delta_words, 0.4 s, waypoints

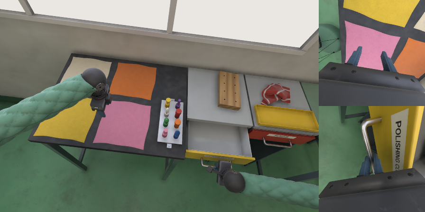R 383 963 203, 4 88 47, 8 -47 88, 12. L -199 728 405, 0 100 -1, 9 1 100, 56. Base. Camera 1709, 6 86 51, 100 -7 0

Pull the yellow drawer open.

R near 12 tipaway 0 close 4 L right 0 B500500500
